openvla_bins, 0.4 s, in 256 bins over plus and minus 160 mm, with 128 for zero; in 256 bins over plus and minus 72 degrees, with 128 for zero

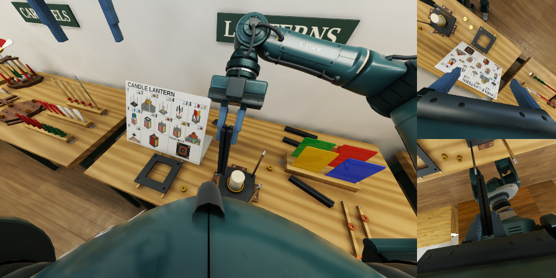R 40 -4 306, -21 97 11, 94 23 -24, 22. L -250 -218 289, 0 66 75, -100 0 0, 110. Base. Head 0 49. Camera 565, 0 -66 -75

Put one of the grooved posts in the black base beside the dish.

124 131 134 129 126 129 1 128 128 128 128 128 128 255 128 128 128 128 128
